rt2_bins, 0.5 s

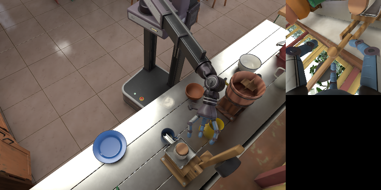R 588 766 356, 75 34 -56, -58 75 -33, 92, tips 0 -54 146, 47 27 147, -47 27 147. Camera 981 781 1186, -39 -36 -84, -67 75 -1

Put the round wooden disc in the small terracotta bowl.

0 139 117 93 143 197 110 88 128 128 128 128 128 128 128 128 128
